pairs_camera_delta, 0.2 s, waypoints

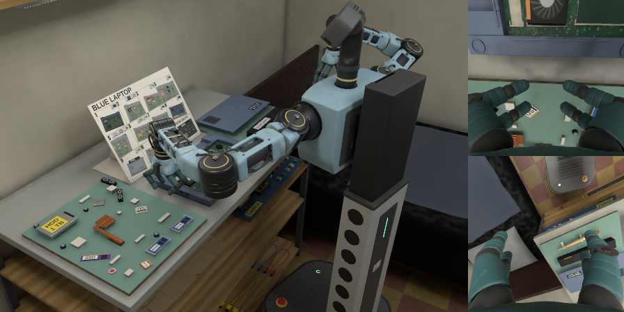R 377 -289 1767, 0 85 53, -84 29 -45, 112, tips 19 -66 131, 19 66 131, -19 66 131, -19 -66 131. L -218 110 1460, -3 84 54, 86 30 -42, 43, tips 19 29 113, 19 -29 114, -19 -30 114, -19 29 113. Base. Camera 1740, 0 -85 -53

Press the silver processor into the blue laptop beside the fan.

R: position x=+0 y=+0 z=+1 rotation rx=-0.1 ry=+0.0 rz=+0.1 ring ring_x=+0 ring_y=+0 ring_z=+0 | L: position x=+0 y=-1 z=+1 rotation rx=-0.2 ry=-0.1 rz=+0.1 grip=-1 thumb thumb_x=+0 thumb_y=+1 thumb_z=+0 index index_x=+0 index_y=+0 index_z=-1 middle middle_x=+0 middle_y=+0 middle_z=-1 ring ring_x=+0 ring_y=-1 ring_z=-1 | base forward=-9 left=+33 turn_left=+0.2
